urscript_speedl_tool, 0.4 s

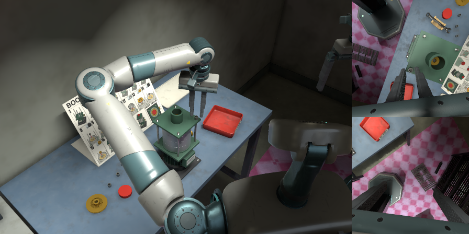R 548 669 854, 0 100 1, 99 0 14, 128. L 76 802 861, 0 100 1, -98 0 19, 24. Base. Camera 1088, 0 69 72, 100 0 0

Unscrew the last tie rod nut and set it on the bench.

speedl(in_tool([0.000, 0.000, 0.000, 0.00, 0.00, 0.00]), a=5) # right
rq_move(0) # right
speedl(in_tool([0.000, 0.002, 0.026, 0.00, 0.00, 0.00]), a=5) # left
rq_move(207) # left
set_base([0.000, 0.000, 0.000])
